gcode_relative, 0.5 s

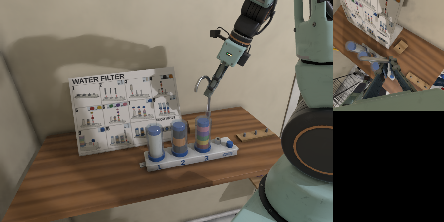R 398 -215 1088, 40 15 -90, 33 -94 0, 9. Base. Camera 0 335 1367, 67 -58 -47, -68 -74 -5

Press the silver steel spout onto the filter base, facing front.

G91 G1 X-14.6 Y1.2 Z-7.8 A-0.1 B-0.1 C20.9 S0.0
